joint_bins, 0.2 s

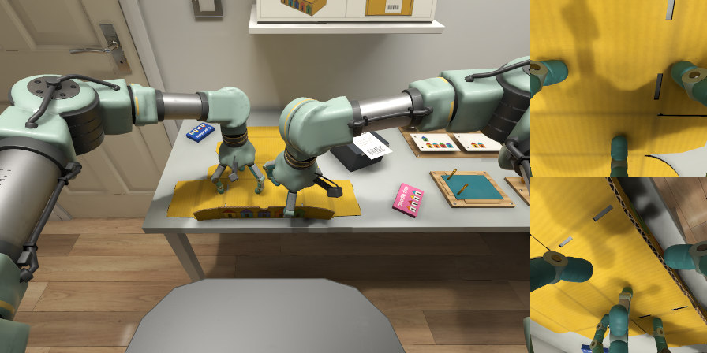R joints 99 24 -105 115 104 -88 5, 473 -57 74, 24 6 -97, -39 92 -4, 60, tips 0 -32 133, 44 24 138, -28 16 133. L joints 94 16 -110 78 122 -85 26, 557 69 16, 1 -1 -100, -50 86 -1, 97, tips 0 58 146, 50 -27 145, -48 -27 145. Torso joints 273. Base. Head 0 47. Camera 99 -1 528, 68 0 -73, 0 -100 0

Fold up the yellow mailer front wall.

128 140 133 131 137 137 136 88 128 128 128 121 125 126 128 128 128 128 128 128 128 128 128 128 148 128 130 129 129 127 128 127 127 128 128 128 128 128 128 128
